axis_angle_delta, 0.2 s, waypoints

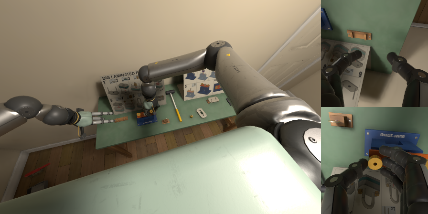R 480 -62 963, 0 0 -100, -12 99 0, 23, tips 0 -20 145, 23 17 146, 0 20 148, -23 17 147. L 467 269 1018, 25 -19 -95, 8 98 -18, 44, tips 0 31 145, 23 -103 129, 0 -30 147, -23 -103 129. Base. Head -16 58. Camera 120 -17 1602, 50 -15 -85, -28 -96 0

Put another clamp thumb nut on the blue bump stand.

right position: 0.1 0.0 0.0; rotation: 0.00 0.00 -1.00 51.7; gripper: 0.7; thumb: 0.0 0.2 -0.1; index: 0.0 0.0 0.0; middle: 0.0 -0.4 -0.1; ring: 0.0 0.0 0.0
left position: 0.1 0.0 0.0; rotation: 0.77 -0.14 -0.62 0.3; gripper: 4.5; thumb: 0.0 0.0 0.0; index: 0.0 0.0 0.0; middle: 0.0 0.0 0.0; ring: 0.0 0.0 0.0
base: 0.0 0.1 0.0
head: 0.1 -0.1
